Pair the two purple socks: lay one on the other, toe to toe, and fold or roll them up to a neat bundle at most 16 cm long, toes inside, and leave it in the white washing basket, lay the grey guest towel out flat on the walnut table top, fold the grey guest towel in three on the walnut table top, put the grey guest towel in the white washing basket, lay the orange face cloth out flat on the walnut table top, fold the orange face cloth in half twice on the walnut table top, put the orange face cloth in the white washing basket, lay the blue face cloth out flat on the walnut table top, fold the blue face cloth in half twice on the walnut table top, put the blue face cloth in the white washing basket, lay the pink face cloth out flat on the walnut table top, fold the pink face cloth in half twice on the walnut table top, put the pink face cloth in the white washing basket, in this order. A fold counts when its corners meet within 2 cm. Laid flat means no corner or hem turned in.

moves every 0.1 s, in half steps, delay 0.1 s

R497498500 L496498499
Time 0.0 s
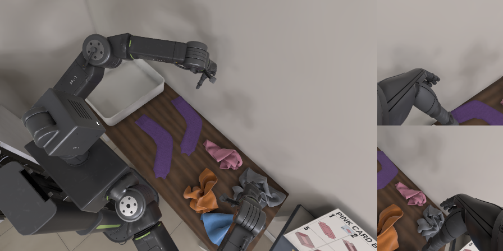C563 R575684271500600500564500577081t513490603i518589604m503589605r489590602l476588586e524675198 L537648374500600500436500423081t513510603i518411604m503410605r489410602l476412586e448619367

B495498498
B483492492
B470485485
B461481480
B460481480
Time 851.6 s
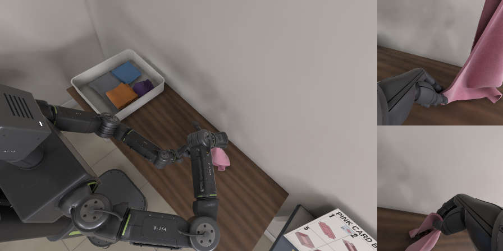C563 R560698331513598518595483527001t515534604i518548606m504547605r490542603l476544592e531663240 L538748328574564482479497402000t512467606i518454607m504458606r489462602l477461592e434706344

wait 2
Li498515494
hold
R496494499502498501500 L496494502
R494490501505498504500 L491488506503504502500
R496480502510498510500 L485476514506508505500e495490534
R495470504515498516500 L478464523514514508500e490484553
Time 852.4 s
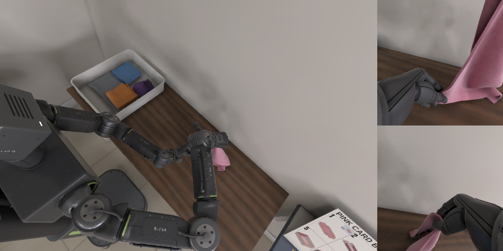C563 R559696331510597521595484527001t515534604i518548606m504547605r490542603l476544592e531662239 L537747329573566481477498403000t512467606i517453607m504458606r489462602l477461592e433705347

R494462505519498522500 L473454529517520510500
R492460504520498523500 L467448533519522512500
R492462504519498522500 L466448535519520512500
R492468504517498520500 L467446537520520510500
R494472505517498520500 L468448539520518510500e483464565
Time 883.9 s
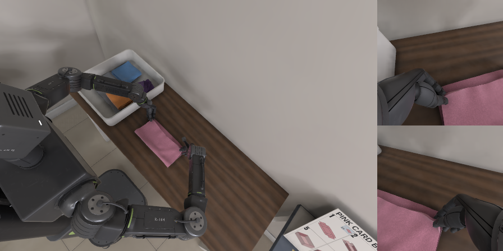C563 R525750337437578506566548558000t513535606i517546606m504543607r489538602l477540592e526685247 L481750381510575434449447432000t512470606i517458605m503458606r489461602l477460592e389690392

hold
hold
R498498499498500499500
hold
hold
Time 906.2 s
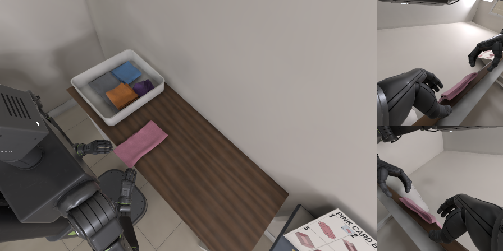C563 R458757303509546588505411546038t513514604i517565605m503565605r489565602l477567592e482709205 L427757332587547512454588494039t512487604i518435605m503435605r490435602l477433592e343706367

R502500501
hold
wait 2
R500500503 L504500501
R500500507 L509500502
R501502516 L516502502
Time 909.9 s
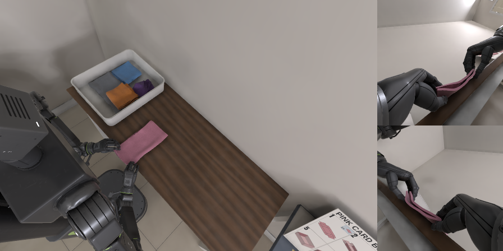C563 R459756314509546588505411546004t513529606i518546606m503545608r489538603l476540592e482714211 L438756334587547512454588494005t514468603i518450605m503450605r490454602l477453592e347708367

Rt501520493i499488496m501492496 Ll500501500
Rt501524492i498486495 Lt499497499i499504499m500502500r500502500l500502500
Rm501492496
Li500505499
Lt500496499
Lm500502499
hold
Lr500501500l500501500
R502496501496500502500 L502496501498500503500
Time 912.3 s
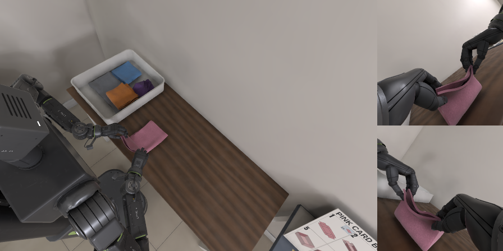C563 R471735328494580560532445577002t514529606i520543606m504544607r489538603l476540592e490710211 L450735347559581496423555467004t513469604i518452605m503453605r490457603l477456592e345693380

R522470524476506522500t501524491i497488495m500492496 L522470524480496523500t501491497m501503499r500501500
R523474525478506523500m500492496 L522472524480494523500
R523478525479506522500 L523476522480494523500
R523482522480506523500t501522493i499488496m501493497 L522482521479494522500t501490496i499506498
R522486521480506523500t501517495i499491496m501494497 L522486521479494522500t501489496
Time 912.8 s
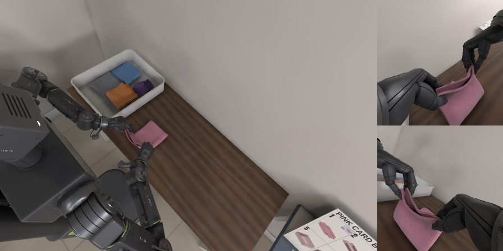C563 R476731333482587546544465583002t513529606i519543606m503543607r489538603l476540592e502708222 L455731352545588485417535456003t513469604i518452605m504453605r490458603l477456592e351689387

R520488520482508524500t501515496i499492497m501495498 L519490522479494522500t501488496i499507498
R520490520482508524500t501516495m501494497 L519492522480494520500t502487495m500503499
R522492521482508524500 L520492520478494519500t502486495i500508497e532476524
R522494521482508524500 L520494520478494519500l500501500
R522494521482510524500 L518494519480492520500m500503499
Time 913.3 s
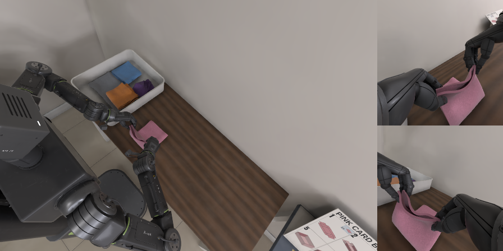C563 R480729337469588536553484583002t512528606i519542605m503543606r489538603l476540592e508707231 L459729356534590473416516449003t512469604i518453605m504454605r490458603l477456592e358684392

R520496520482510524500 L517496520480492520500
R520498520483510522500 L519496522480492520500
R522502521483510522500 L520502523480494520500
R524508521483512522500 L520508523480494520500
R523518522482512524500 L522516521480492520500
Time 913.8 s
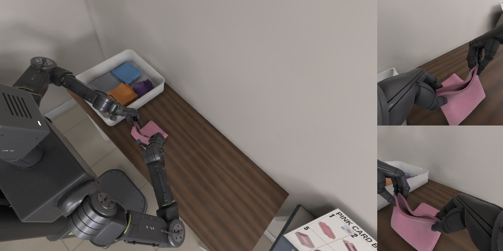C563 R485730342456586527560506580002t512527606i519542605m503543606r489538603l476540592e511706239 L463730361521589460418494443003t512469604i518453605m504454605r490458603l477457592e365681395

R523526522482510524500 L522524524480492520500
R525530524483510522500 L523530522480492520500
R525532524482510521500e505498536 L522532524480492520500
R525532524482510521500t502519495i498493497 L522532524480494520500
R525532524482510521500t502518495 L523532525480494520500
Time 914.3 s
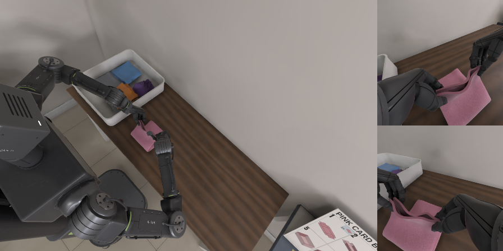C563 R491737348442579519563530571002t511527607i518542605m503542606r489538603l476540592e511706247 L468737366509583446424470442003t511469604i518454605m504454605r490458603l477457592e373681396

R526532525483508520500t502520494i499493497 L523532525483496520500
R525532527484508518500t502518495 L525532527484496518500
R525532527485506516500 L523532525485496516500
R526534525486506515500t502520495 L523532525486498515500
R525532524488506513500t503522494i499492497m500494498 L522532524489498514500
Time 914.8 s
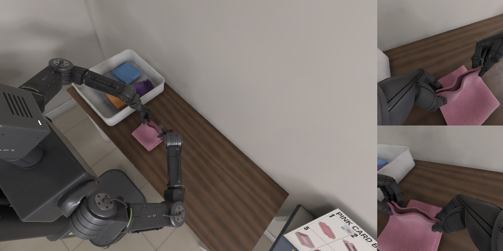C563 R496744354432572512561547564002t511527607i518541605m503543606r489538603l476540592e511707256 L474744372500576435431453445003t511469604i518454605m504454605r490458603l477457592e382683396

R522532521490506510500t503524493m501494497 L522530521490500513500e545506494
R517524518492506507500t503525492i498491496m501493497 L515524516
R512516511495504504500t503526491i498489495 L510516510496500505500
R505508504t503523493i499490496 L504508505
Rt503518495i500492497m500494497
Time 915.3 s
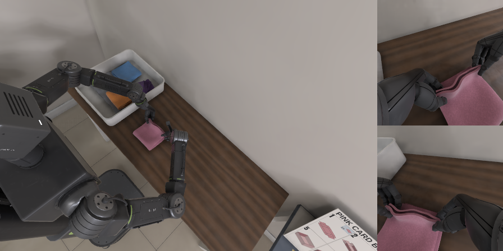C563 R499749357429569511561553559002t511528607i518543606m503543607r489538603l476540592e510707262 L476749375496573432434447447003t511469604i518454605m504454605r490458603l477457592e389684395

Rt502517495 L500500500
hold
Rm501495498
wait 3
R501500498 L498500499
R502502497 L501502498
R504504498 L501504498
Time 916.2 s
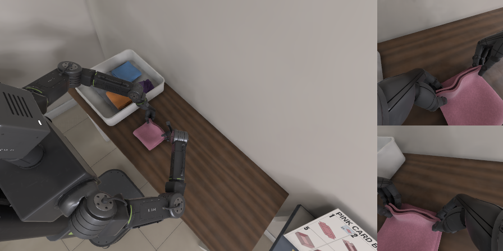C563 R500749357429570511561553559002t511528607i518543606m503543607r489538603l476540592e510707262 L477749375496573432434447447003t511469604i518454605m504454605r490458603l477457592e389685394

R504502498 L503502500
R504500498i500492497 L502500501
R503498500t502513496i500495498m500497498r500503500l500502500 L503500502t503489496i499505498m500502499r500499500l500498500
R504498501t502510497i500498499m500499498r500505500l501503500 L502500504t502497499i500499500m500498500r500494500l500496500
R506498502t501502498i499508501m500506499r500511500l500510500 L504498505t502502500i500496501m500495501r500491500l500494500
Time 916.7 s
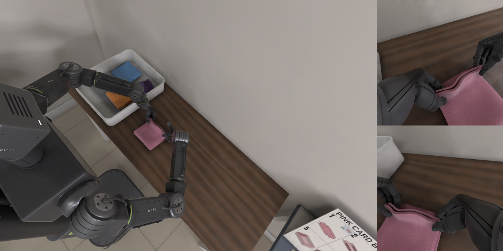C563 R501750357429569511561553559003t511528606i518545606m503544606r489541602l477542592e510707262 L477750376496573432434447447005t511470604i518452605m504452605r490455602l477454592e390685394

R506498502t501507498i499501499m501501499r500505500l501504500 L504498505t502503501i500496501r500493499l499492500
R505498504t501501498i499505499m501506499r500507500l500508500 L504498505t501506500i500493500m500493500r500493500l501495499
R506498505t501502498i499501498m500502499r500502500l500503500 L504498505t500503500i500497500m500498500r500497500l500495500
R506498505t502495498i500507498m500507499r500507500l500507500 L505496506t500506500i500494500m500495500r500494500l500493500
R506496505t501496499i500504499m500503500r500503500l500504500 L505496506t500502500i500498500m500498500r500497500l499495500
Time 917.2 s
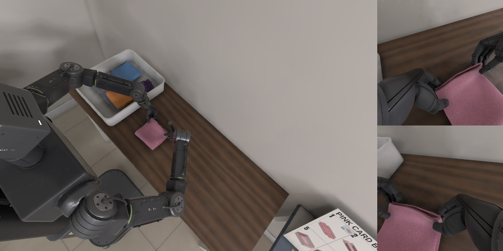C563 R502749358429569511561553559008t513530604i517551604m503550605r489550602l477551592e510706263 L478749378496573432434447447017t513475604i518445605m504446605r489446602l477445592e391685394

R506496505t501491500i500508500m500507500r500508500l500506500 L504496508t500505500i500496500m500495500r500494500l500494500
R508494503t500494501i500504501m500505501l500506500 L504494508502500501500t500502500i500499500m500498500r500498500l500498500
R512484501500498493500t499492501i500506501m500507500r500508500l500508500 L503484512506502499500t500504500i500496500m500496500r500496500l500496500
R516472499500496487500t499496501i500503501m500504500r500504500l500505500 L501474516511504498500t500502500i500498500m500498500r500498500l500498500
R518462496500492480500t500495500i500504500m500505500r500505500l500505500 L497464518516504495500t500504500i500497500m500497500r500497500l500497500
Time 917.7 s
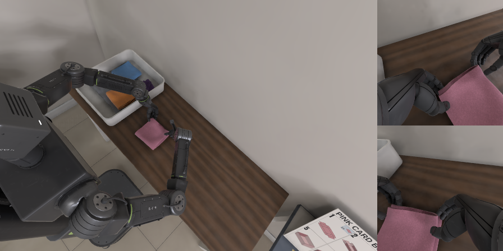C563 R505746359432573510562550560028t513519604i517560605m503560605r489560603l477561592e511705264 L480747381495576435433450446027t512480604i518440605m504440605r489440602l477438592e392684395

R516458495500490477500t500498500i500502500m500502500r500502500e529468502 L492458517519506494500t500502500
R510460493499490474500t500496500i500504500m500504500r500504500l500504500e534460498 L488456513522506494500t500503500i500498500m500498500r500498500l500498500
R506462492501490473500m500502500e535456497 L482458511525508494500i500498500m500498500r500498500l500498500
R500466487500488470500t500495500i500504500m500504500r500504500l500504500e528464493 L478460509527508491500t500502500i500498500
R493466482501486468500t500497500m500502500r500502500e526464492 L472460507530508490500t500502500m500498500r500498500l500498500
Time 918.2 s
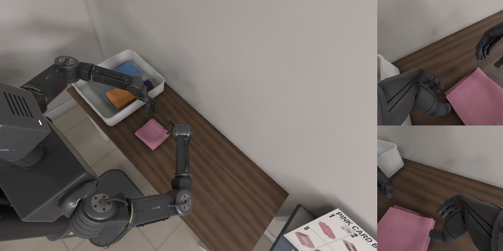C563 R508739357448586505566536565039t512514604i517565605m503565605r489566603l477567592e518697263 L476738385497587451427464441034t512484604i518437605m504437605r489437602l477435592e387678397

R487468480501484466500t500496500i500504500m500505500r500504500l500504500e526462492 L468462506531508489500i500499500m500499500r500499500
R484472478501484466500t500498500i500502500m500502500r500502500l500502500e526462492 L466464505531508489500
R484480481501486473500t500497500i500503500m500503500r500503500l500503500e518472496 L470472503526506492500
R488486486502490481500 L477480500519504494500
R493492492500494490500 L488488499
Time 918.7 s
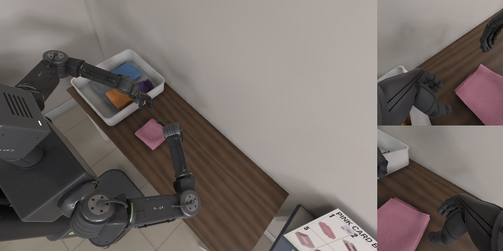C563 R506734354467594502566522572046t512510604i517569605m503569605r489569603l477572592e522691261 L471732386501595469423481439036t512485604i518437606m503437605r489436602l477434592e378674399

L494494498504502498500
hold
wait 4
R498498496
L497500498
hold
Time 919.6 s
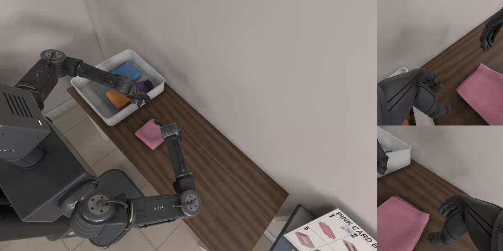C563 R505734353468595501565521573047t512510604i517569605m503569605r489569603l477572592e523690261 L470731386502595470422483439036t512485604i518437606m503437605r489436602l477434592e377674399

hold
hold
R490502500501500496500t500498500i500501500m500502500r500502500l500501500 L494494501504502498500
R480504503502498491500i500502500l500502500e500494513 L485486504506504495500t500501500i500499500m500499500r500499500l500499500
R465510506500494483500t500496500i500504500m500504500r500504500e501490526 L468474509513506490500
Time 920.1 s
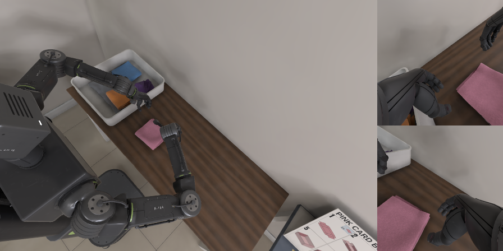C563 R504734353471596502565519573050t512508604i517570605m503571605r489571603l477573592e522690262 L469731387503596472421485440036t512485604i518436606m503436605r489436602l477434592e375673399

R453516509501492478500t500498500i500502500m500502500r500502500l500501500e499486537 L455466513518510486500t500502500i500498500m500498500r500498500l500498500
R444520511501492476500t500495500i500505500m500505500r500505500l500504499e496490545 L446462512522512481500
R444522511501494476500t500498500i500502500m500502500r500502500l500502499e493490550 L441464508524514481500t500502500i500498500m500498500r500498500
R450524510500496477500t500495500i500505500m500505500r500505500l500505498e490490553 L438468503526514479500
R456526509497498480500t500498500i500502500m500502500r500502500l500503499e489488554 L434472498527514478500t501502500i500498500m500498500r500498500l499498500
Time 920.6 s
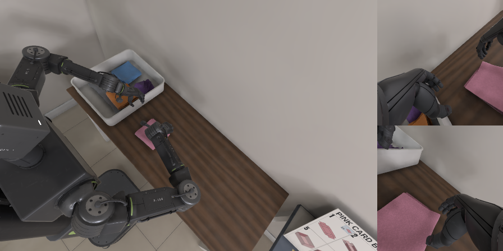C563 R493740356489599501564506576062t512503604i518577605m503577605r489577603l477576591e522688271 L456723390515598490415508447041t512487604i518434605m503434605r489433602l477432592e359669397

R460528507498500483500t500495500i500505500m500505500r500505500l500506498e487488553 L432476491528512476500m500499500
R465528506498500483500t500497500i500502500m500502500r500502500l500503499e487488550 L430480483527512475500m500499500
R475528503t500497500i500503500m500503500r500503499l500503499e488490539 L438486479525512477500t500501500l500499500
R486528502498500493500e491494528 L451492478521512478500i500499500m500499500r500499500
R493526500i500501500e494500515 L464496478517512480500
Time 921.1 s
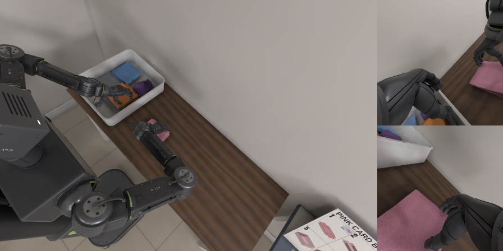C563 R487746358499600499564502576070t512498604i518581605m503581605r489581602l477581589e519686281 L444719387533594507415533459044t513489604i518432605m503432605r489432602l477430592e339664389

R500526497 L473500479513512482500t500501500m500499500
R500524497 L479502482510512483500
R500522497 L483504482508510486500
R500518497 L487502488507508490500
R500512497 L492502491504506495500
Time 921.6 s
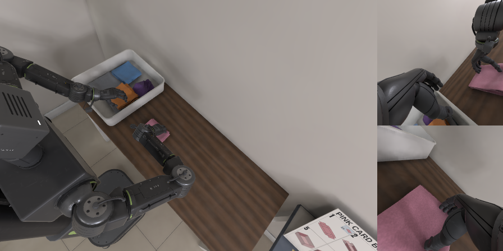C563 R487751358499600499565502576070t512498604i518581605m503581605r489581602l477581589e518688281 L440719384543590511416544468046t513490604i518432605m503431605r489431602l477430592e333662385

hold
Rt501500500
hold
Rm500499500
R500502497
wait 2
Rm501499501 L502498497501500498500
hold
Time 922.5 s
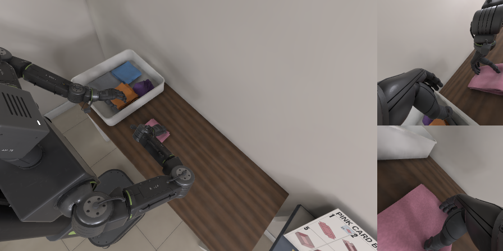C563 R487752358499600499565502576070t512498604i517581605m503581605r489581602l477581589e517688281 L440720384544589511416545470046t513490604i518432605m503431605r489431602l477430592e333661385

hold
Rt501500500
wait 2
R498502499500496500500i500499500
R497502498500492500500
R492502497500484500500m500499500
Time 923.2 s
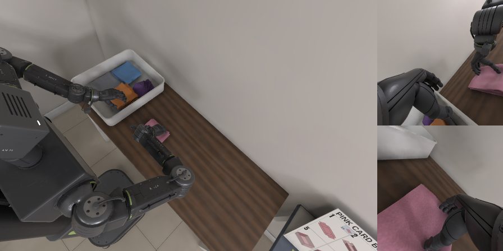C563 R487752358499600499562501578070t513498604i517580605m503580606r489581602l477581589e518688281 L440720384545589511416546470046t513490604i518432605m503431605r489431602l477430592e333662385

R488502493500478500500
R485502494500472500500
R483502492499470502500i501499501
R483502492499468502500
R483502492500468503500t501500501e510484493
